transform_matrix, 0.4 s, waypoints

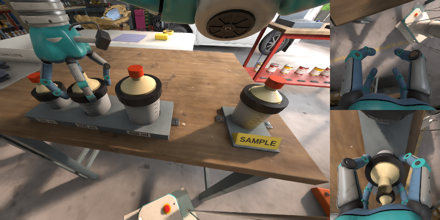R 435 69 90, -1 1 -100, -26 97 1, 80, tips 0 -47 122, 47 0 123, 0 46 123, -46 0 123. L 350 380 217, 0 0 -100, 0 -100 0, 58, tips 0 35 123, 35 0 123, 0 -36 123, -36 0 123. Base. Head -21 46. Camera 152 -29 249, 65 -25 -72, -36 -93 0
right matrix: -0.966 -0.260 -0.008 0.435 -0.260 0.965 0.010 0.069 0.005 0.011 -1.000 0.090; gripper: 0.080; thumb: 0.000 -0.047 0.122; index: 0.047 0.000 0.123; middle: 0.000 0.046 0.123; ring: -0.046 0.000 0.123
left matrix: 1.000 -0.001 -0.002 0.350 -0.001 -1.000 -0.003 0.380 -0.002 0.003 -1.000 0.217; gripper: 0.058; thumb: 0.000 0.035 0.123; index: 0.035 0.000 0.123; middle: 0.000 -0.036 0.123; ring: -0.036 0.000 0.123
base: 0.000 0.000 0.000
head: -0.367 0.804

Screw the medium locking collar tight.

right matrix: -0.967 -0.256 -0.005 0.435 -0.256 0.967 0.009 0.068 0.003 0.010 -1.000 0.107; gripper: 0.097; thumb: 0.000 -0.055 0.123; index: 0.055 0.000 0.123; middle: 0.000 0.056 0.123; ring: -0.055 0.000 0.123
left thumb: 0.000 0.035 0.124; middle: 0.000 -0.035 0.123; ring: -0.036 0.000 0.124
